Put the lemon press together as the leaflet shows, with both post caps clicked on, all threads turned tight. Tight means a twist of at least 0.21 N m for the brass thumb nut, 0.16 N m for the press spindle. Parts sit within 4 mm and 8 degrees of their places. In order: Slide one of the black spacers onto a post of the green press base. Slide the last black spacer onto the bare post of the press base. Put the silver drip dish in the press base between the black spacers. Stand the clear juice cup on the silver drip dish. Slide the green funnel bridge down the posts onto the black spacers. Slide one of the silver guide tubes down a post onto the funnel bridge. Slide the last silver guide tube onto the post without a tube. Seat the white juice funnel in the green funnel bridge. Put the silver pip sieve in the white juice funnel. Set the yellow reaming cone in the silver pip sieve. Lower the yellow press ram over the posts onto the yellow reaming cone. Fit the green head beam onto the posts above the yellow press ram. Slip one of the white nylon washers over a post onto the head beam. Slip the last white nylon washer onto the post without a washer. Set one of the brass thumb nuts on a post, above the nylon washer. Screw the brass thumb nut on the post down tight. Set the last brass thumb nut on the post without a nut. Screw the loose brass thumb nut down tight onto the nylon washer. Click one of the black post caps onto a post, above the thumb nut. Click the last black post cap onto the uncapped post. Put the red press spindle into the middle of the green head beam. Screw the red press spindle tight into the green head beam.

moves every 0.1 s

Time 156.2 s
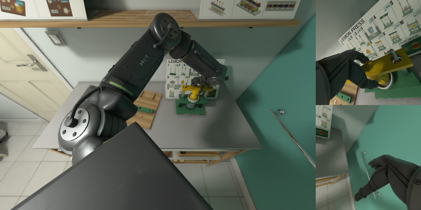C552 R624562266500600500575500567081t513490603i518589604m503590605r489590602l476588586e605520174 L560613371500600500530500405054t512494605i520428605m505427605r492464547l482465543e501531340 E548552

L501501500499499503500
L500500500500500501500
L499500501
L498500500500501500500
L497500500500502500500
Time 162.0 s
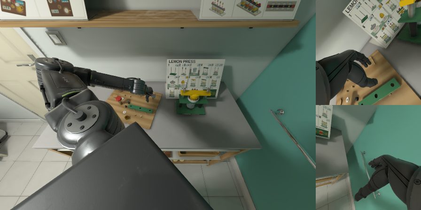C552 R625562266500600500575500567081t513490603i518589604m503590605r489590602l476588586e606520174 L485630368500600500472500404043t513488605i520433606m505433605r492466556l482467550e412554326 E548552

L450538492e483494482
L455536492e490493489
L467531494e498495498
L481525495e505497506
L491515497
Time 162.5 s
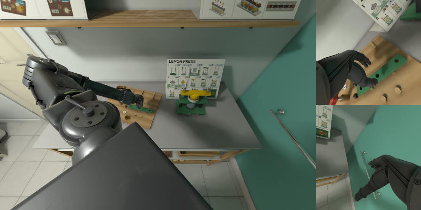C552 R625562266500600500575500567081t513490603i518589604m503590605r489590602l476588586e606520174 L468646366500600500472500404043t513488605i520433606m505433605r492466556l482467550e408552322 E548552

L497507498
hold
hold
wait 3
L501499499
hold
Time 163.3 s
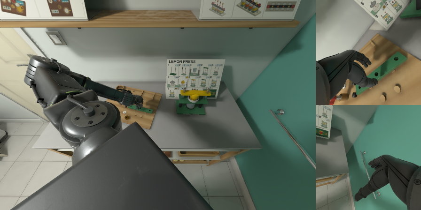C552 R625562266500600500575500567081t513490603i518589604m503590605r489590602l476588586e606520174 L467648365500600500472500404043t513488605i520433606m505433605r492466556l482467550e409552323 E548552

hold
hold
L500504499
L500509499
L500514499
